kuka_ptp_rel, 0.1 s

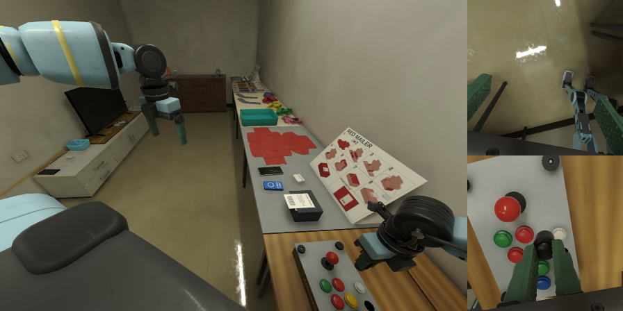R joints 103 44 -103 110 -95 77 34, 435 -202 172, 1 0 -100, 53 -85 0, 16. L joints -9 125 25 100 122 -83 22, 420 425 407, 0 0 -100, 0 -100 0, 110. Torso joints 494. Base. Camera 123 40 654, 72 37 -59, 45 -89 0

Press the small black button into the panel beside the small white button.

R: PTP_REL {A1 0.12, A2 3.38, A3 -1.41, A4 3.16, A5 -1.31, A6 -0.83, A7 0.22}
R: GRIP(8.5)
L: PTP_REL {A1 0.09, A2 -0.02, A3 0.01, A4 -0.04, A5 0.01, A6 -0.06, A7 -0.04}
